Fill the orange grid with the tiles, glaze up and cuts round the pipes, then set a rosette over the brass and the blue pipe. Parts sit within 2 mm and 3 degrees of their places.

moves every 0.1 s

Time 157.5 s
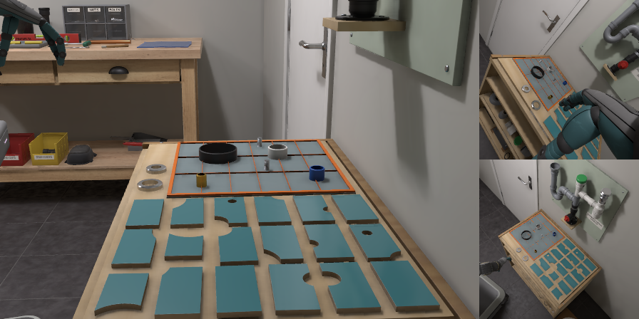C519 R410534483500600500596500527081t513490603i518589604m503590605e315495506

R501500500
B504499498
B513496494
B525492487
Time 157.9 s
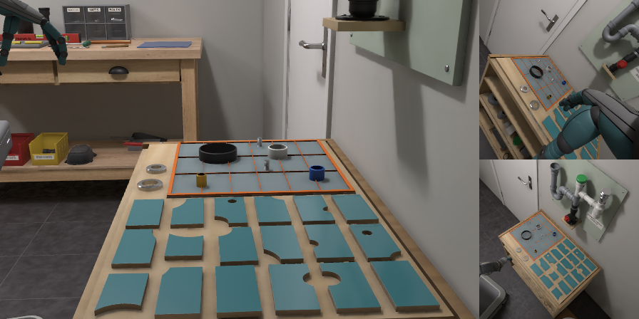C519 R411534483500600500596499527081t513490603i518589604m503590605e317495506

B538488480
B549484475
B557482471
B562480468
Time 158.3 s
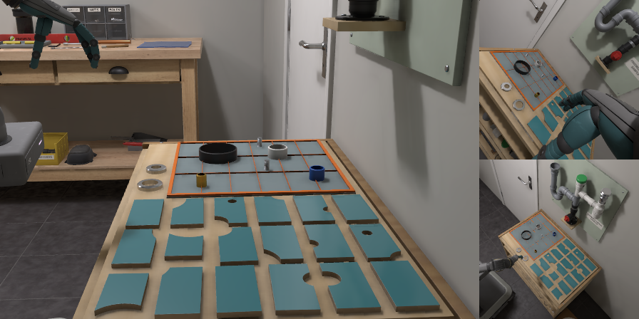C519 R430534475500600500598500519081t513490603i518589604m503590605e334495505

B564479467
B563479468
B559480469
B553483472
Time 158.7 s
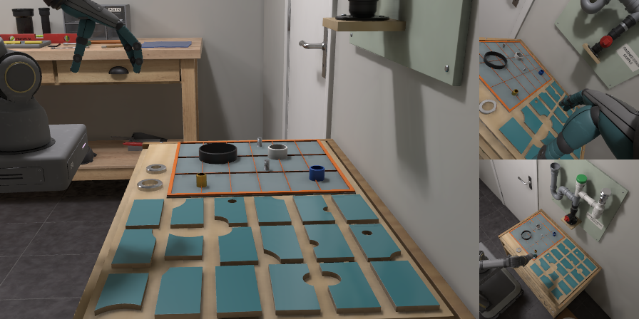C519 R450535463500600500599500510081t513490603i518589604m503590605e358495502

B544486477
B532490484
B519494490
hold
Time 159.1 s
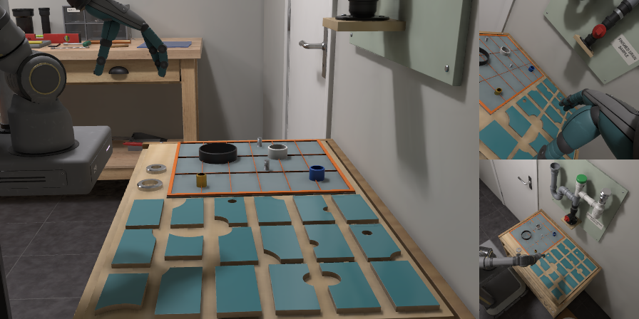C519 R460535457500600500600500506081t513490603i518589604m503590605e371495499

hold
R499499501
hold
hold
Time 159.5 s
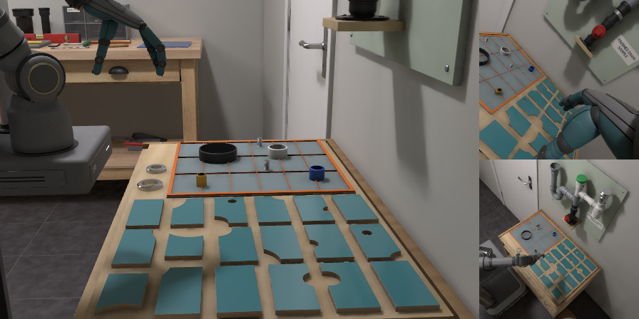C519 R459534457500600500600500506081t513490603i518589604m503590605e371495499

R502514501t500504501i500496501m500496500
R502529503t500510501i500490501m500490500
R502548505t500511501i500488501m500488500
R503560507t500505500i500496500m500495500
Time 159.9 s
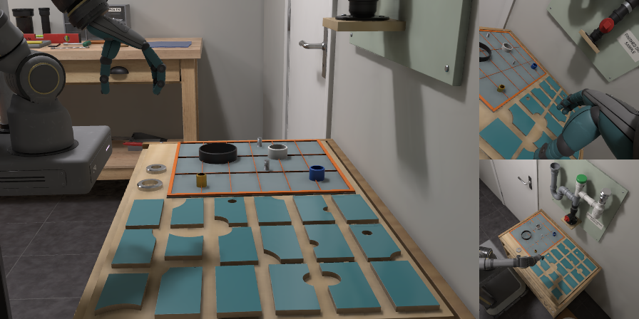C519 R459544458500600500600500506066t513500605i518578606m503579605e370495499

R503567508t500504500i500496500m500495500
R504570509t500504500m500498500
R504570509t500517500i500490500m500494500
R504570509t500502500i500499500m500499500
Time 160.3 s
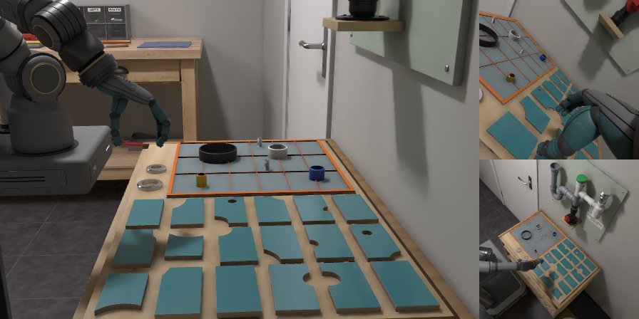C519 R460567461500600500600500506051t513509605i518572606m503575605e370498495

R503568508500500499500t500497500
R503564507m500501500
R502554506
R502542505
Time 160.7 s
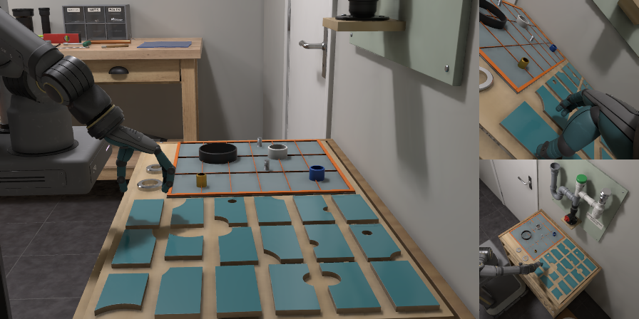C519 R461588463501600501600499506059t513503605i518575606m503576605e372503487

R501525503
R501512501
Ri500501500
hold
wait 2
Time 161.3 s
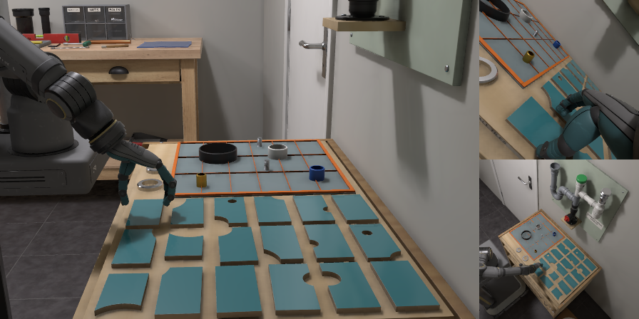C519 R461593463501600500600499506060t513503605i518576606m503576605e374505484

hold
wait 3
R501507500
R501514500499499500500
R501518500
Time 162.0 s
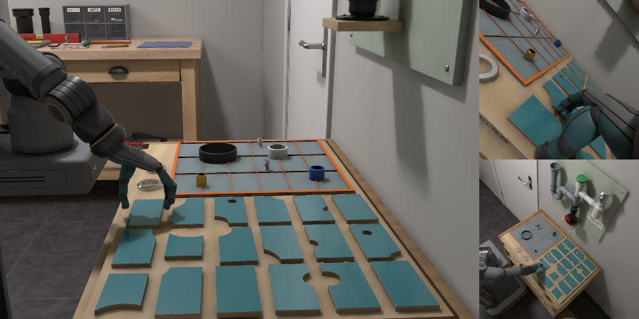C519 R461595463501600500600499507060t513503605i518576606m503576605e374506484

R500516501t500501500i500499500m500497500
R500511501t500503500i500497500m500495500
R501506501i500496500m500495500
Rt500504500m500495500
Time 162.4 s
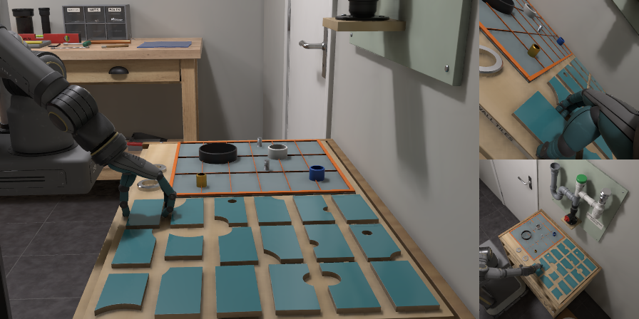C519 R461598464501600499600499507056t512503605i518573606m504572605e375507482

Ri500496500m500495500
R500503499m500495500
Ri500496500m500495500
Rt501500500i500496500m500501500
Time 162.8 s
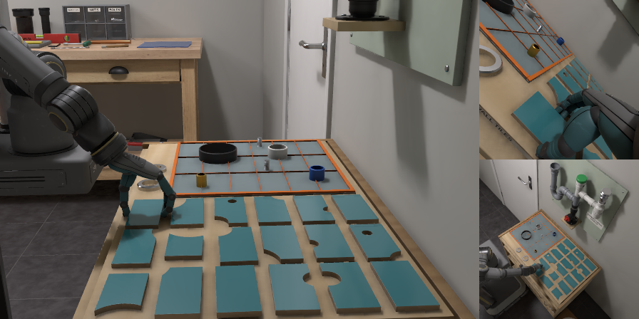C519 R461598463501600499600499507054t513503605i518570606m504570605e375507482

R500503500i500496500m500501500
R500502500i500496500
R500500500t500502500i500500499m500499500
R500499500t500508500i500496499m500497499
Rt500515499i500492499m500495499
Rt501518499i499490499m500494499
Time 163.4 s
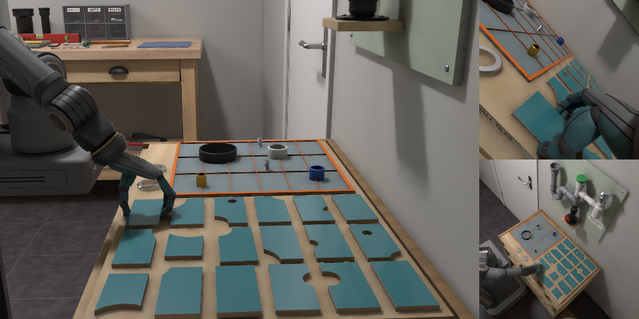C519 R461598463501600500600499507051t513505604i518569605m504569605e375507482

hold
Rt501518499i500488499m500492499
Ri500488499
R500498500
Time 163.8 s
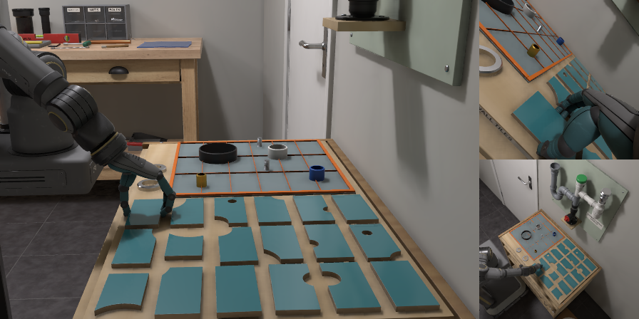C519 R461598463501600500600499507051t513505604i518568605m503569605e375507482

R500492500
R503483502
R513471510
R527463520
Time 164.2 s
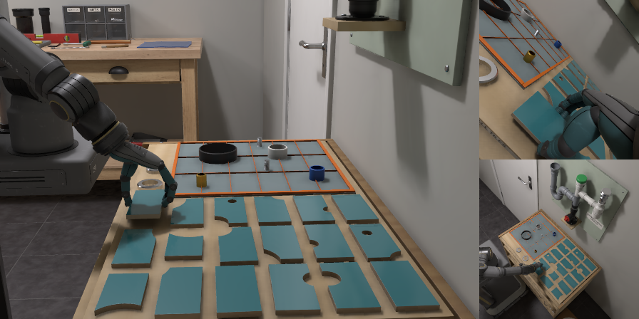C519 R463592465501600499600499507051t513505605i518568605m503569605e375505484

R541468533501500499500
R552478543
R557489550
R558495552501500499500
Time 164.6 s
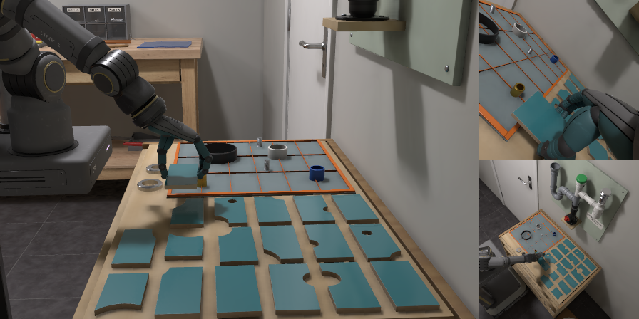C519 R479585479502600500600498507051t513505605i518568605m503569605e386498489

R557498553501500498500
R555499553
R554499553
R553499553500500498500
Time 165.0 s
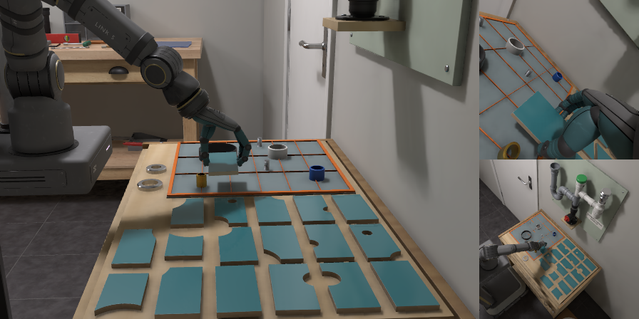C519 R497585496503600501600497506051t513505605i518568605m503569605e404494495

R552499553500500498500
R551499553501500498500
R548499553501500498500
R546499553501500498500
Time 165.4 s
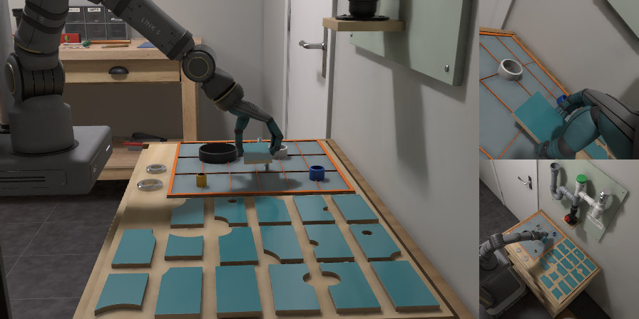C519 R513585513505600503600495506051t513505605i518568605m503569605e420494505

R544499553
R543499553500500498500
R541500553500500498500
R539500552501500498500e531521510
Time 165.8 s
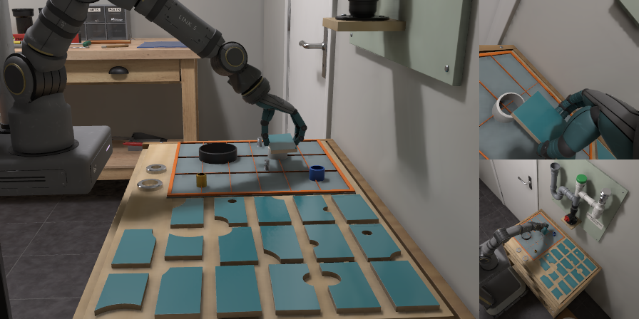C519 R527585531506600503600494506051t513505605i518568605m503569605e431498512

R537500552501500498500e531524509
R536499551501500498500e531528507
R535500551e531532507
R533501550501501498500e531535508
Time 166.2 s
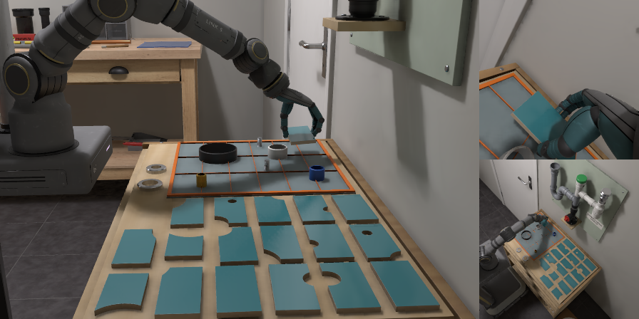C519 R539585548507600503599492506051t513505605i518568605m503569605e442507515

R528504545501501498500e528535509
R522506539e523533509
R513507530501500498500e516524508
R506505521e509515506
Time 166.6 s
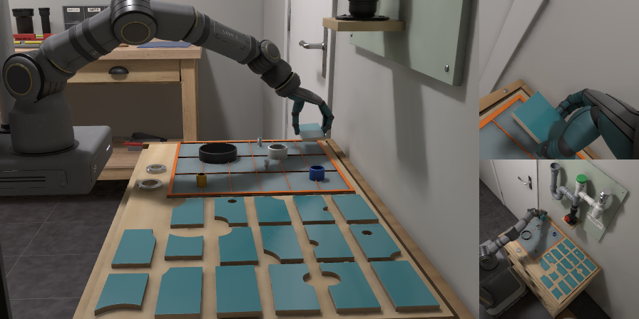C519 R546587561509600504599491506051t513505605i518568605m503569605e450518518

R502503512e504507503
R500501505
hold
hold
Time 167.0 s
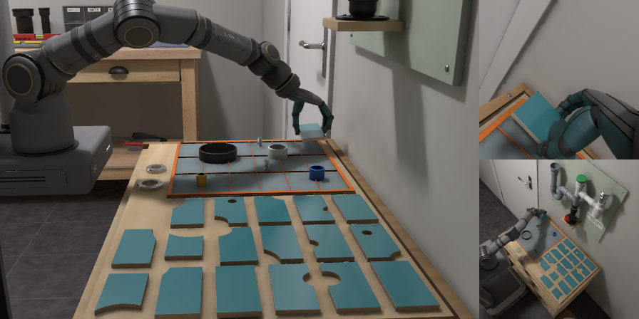C519 R546588563510599505599490506051t513505605i518568605m503569605e451520519

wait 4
R499499499
hold
hold
hold
R500509501495499499500
